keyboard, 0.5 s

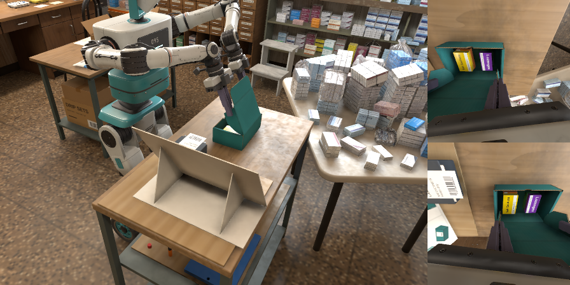R 87 650 1130, 36 91 -19, 58 -6 81, 2. L 172 651 1294, 36 91 -19, 33 6 94, 2. Base. Camera 811, 2 58 82, 100 -3 0

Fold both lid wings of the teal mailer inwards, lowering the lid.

R> a23 f30 w12 k9 l18 x2 L> a22 f30 w12 k9 l18 x2
